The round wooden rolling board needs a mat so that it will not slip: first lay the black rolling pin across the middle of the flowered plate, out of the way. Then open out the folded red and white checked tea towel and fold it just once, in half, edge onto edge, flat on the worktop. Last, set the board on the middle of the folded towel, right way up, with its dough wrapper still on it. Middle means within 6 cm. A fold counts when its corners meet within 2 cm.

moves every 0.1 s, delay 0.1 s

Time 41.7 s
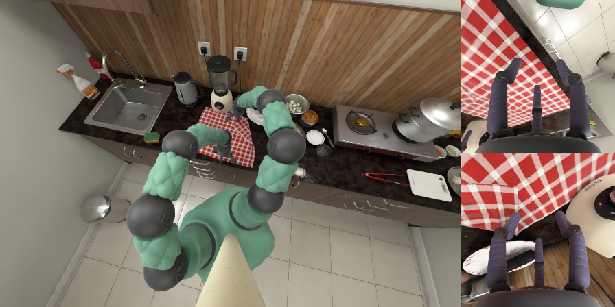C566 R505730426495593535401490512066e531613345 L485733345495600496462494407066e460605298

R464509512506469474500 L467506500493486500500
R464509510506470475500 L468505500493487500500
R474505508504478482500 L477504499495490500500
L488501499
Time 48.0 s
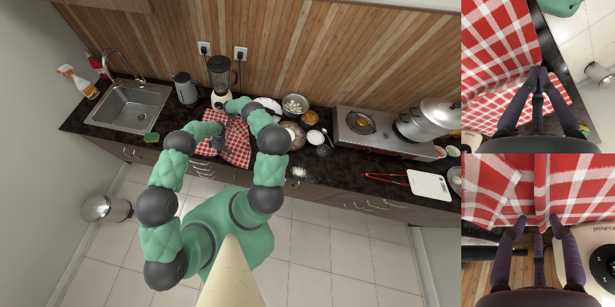C566 R504743435513590542404522482037e522630349 L480737355495599487471486405005e458615304

R499505494500500500490
R499505495500500500490
R499505495499500500490
R499503496499500500490
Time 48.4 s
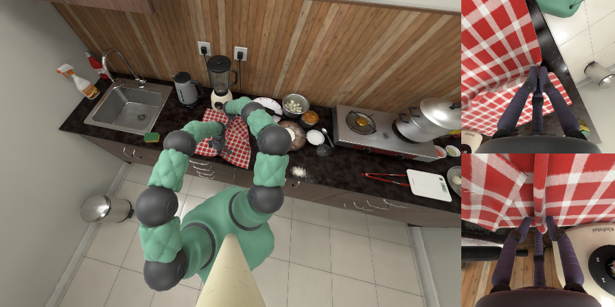C566 R504743434513590542404522483026e522630348 L480737355495599487471486405005e458615305

R499498496499499500490
R499491496500499500490
R499481496500500500490
R500472498500500500490
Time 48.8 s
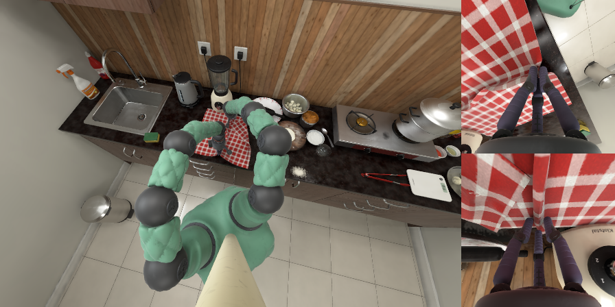C566 R504743433513590542404522482017e523628347 L480737354495599486471486405005e458615304

R500476498500500500491
R500486498500500500482
hold
hold
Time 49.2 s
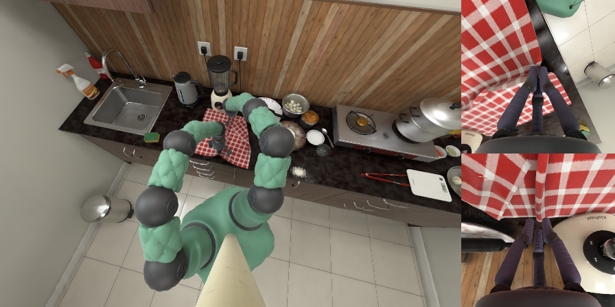C566 R504736433513590542404522482007e523624347 L480737355495599487471486405005e458615304

hold
hold
hold
R500502501500500500517
R501505503500500500536
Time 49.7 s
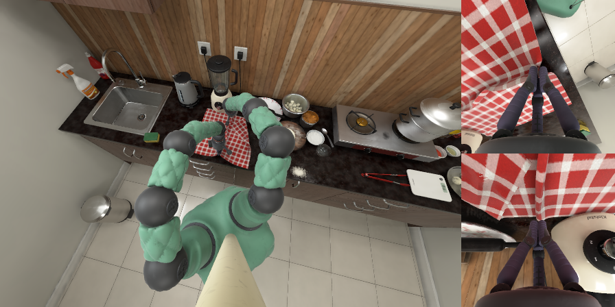C566 R504736434513590542404522482002e523624347 L480737355495599487471486405005e458615304

R502508504
R503507504500500500540
R502506502500500500540
R502506502501500500533
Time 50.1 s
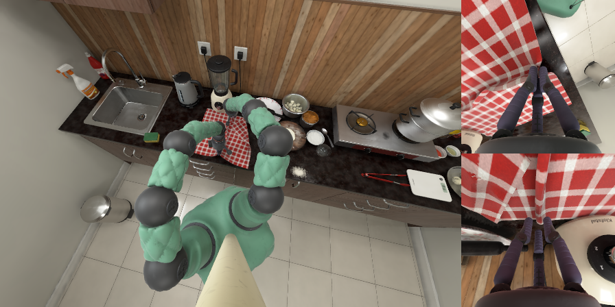C566 R504739435513590541404522482041e523627348 L480737354495599487471486405005e458615304

R501509500
R501510500501500500492
R500507498500500500500
R499503496500500500482
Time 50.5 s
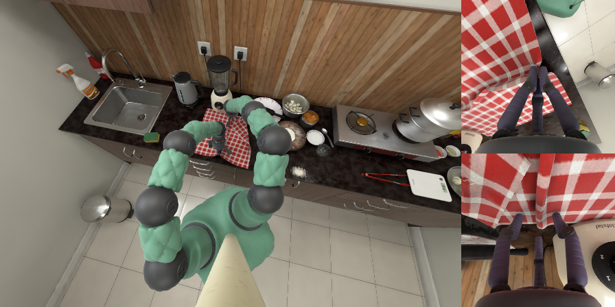C566 R505743436513590542404522482051e523630349 L480737355495599487471486405005e458615304

R499502495
R499502495500500500490
R499502495500500500490
R498502494500500500490
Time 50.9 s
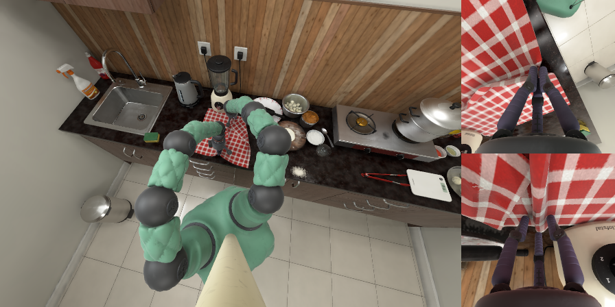C566 R505743435513590542404522482026e522630349 L480737355495599487471486405005e458615304

R498502495500500500490
R498502495500500500490
R499502495500500500490
R499503494500500500492
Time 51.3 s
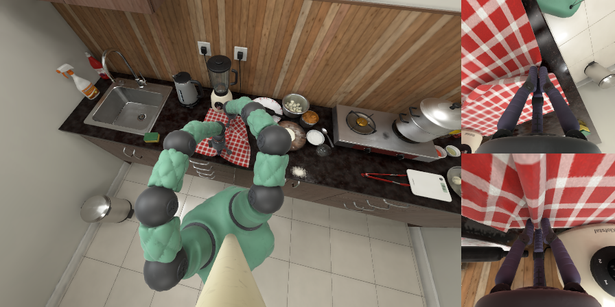C566 R504744434513590542404522482010e522631348 L480737355495599487471486405005e458615304

R499502495500500500495
R499502495500500500495
hold
R500500497
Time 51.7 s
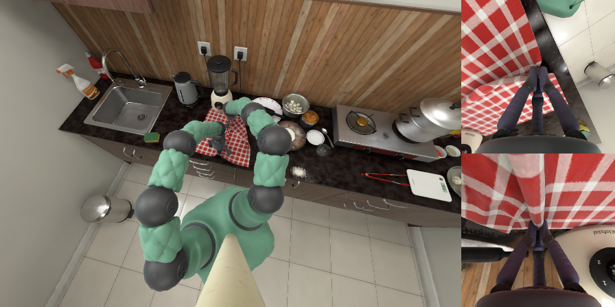C566 R504744434513590542404522483006e522631348 L480737355495599487471486405005e458615304

R500495497
R500489497
R500479498
R500472499
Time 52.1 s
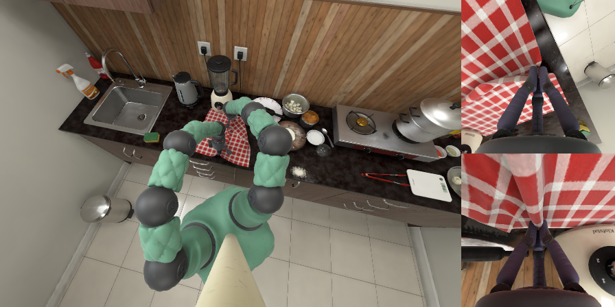C566 R504742433513590542404522483006e523628347 L480737354495599487471486405005e458615304

R499477498
R499486498
hold
hold
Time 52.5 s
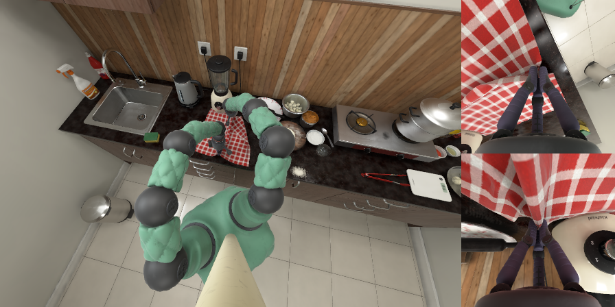C566 R504736433513590542404522482006e523624347 L480737355495599487471486405005e458615304

hold
hold
hold
R499476492501500501500 L498477492503500499500
R497454486 L496455485505500498500
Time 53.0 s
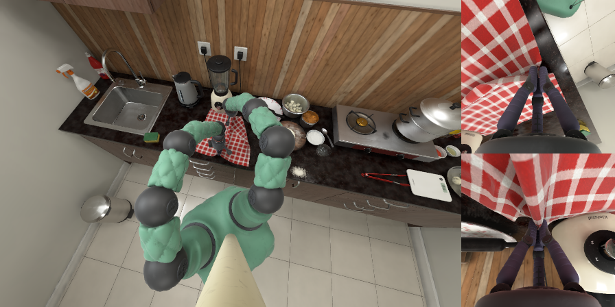C566 R504735432513590542404522482006e523623346 L479736354496599487471486405005e457614303

R497435481502500502500 L495437480507500497500
R497433477502500502500 L494435477506501498500
R500437475501503503500 L491439479506503498500
R503441473500506503500 L488442483505507499500
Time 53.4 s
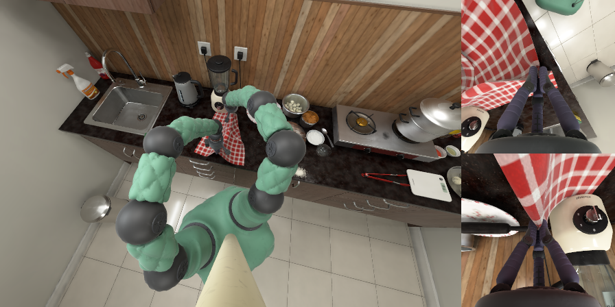C566 R503711426511589544403519485006e527604338 L477712347499600497469497405005e452592293

R508445469497510505500 L482446486504511499500
R512448463496514507500 L477448488504515499500
R517452458494518509500 L471452489503519500500
R521455453492522510500 L467456491503522501500
